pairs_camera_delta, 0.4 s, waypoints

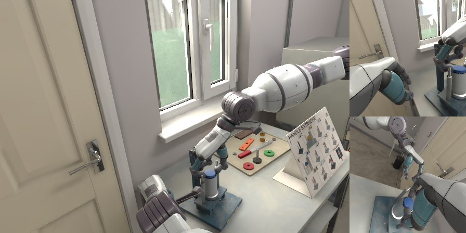R 119 199 784, 7 90 44, -93 22 -29, 20, tips 24 30 133, 26 86 134, 9 55 80. L -27 267 733, 24 59 77, 59 55 -60, 20, tips 22 -38 153, 30 -78 154, 6 -78 155. Base. Camera 663, -9 -90 -42

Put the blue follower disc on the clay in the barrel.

R: position x=+0 y=+0 z=+0 rotation rx=+0.1 ry=+0.0 rz=-0.1 grip=+8 thumb thumb_x=+0 thumb_y=-6 thumb_z=+0 index index_x=-1 index_y=+5 index_z=+0 middle middle_x=+0 middle_y=+0 middle_z=+1 | L: position x=-1 y=+0 z=+0 rotation rx=-0.2 ry=-0.3 rz=+0.0 thumb thumb_x=+0 thumb_y=+0 thumb_z=-1 index index_x=+0 index_y=-1 index_z=+1 middle middle_x=+0 middle_y=-1 middle_z=+0 | base forward=+0 left=+0 turn_left=+0.0
